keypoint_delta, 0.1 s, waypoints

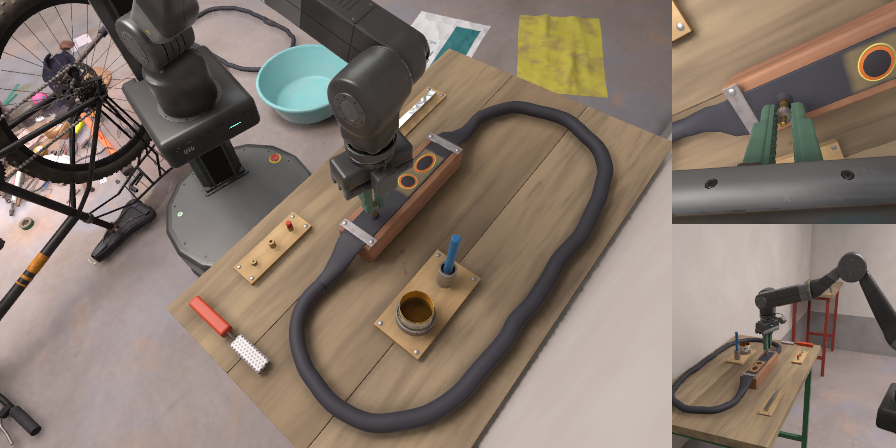R 1 567 392, 0 100 -1, 88 0 48, 12. Camera 1462, -9 84 53, 99 11 0

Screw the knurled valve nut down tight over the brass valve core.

R501500499507500516490500485
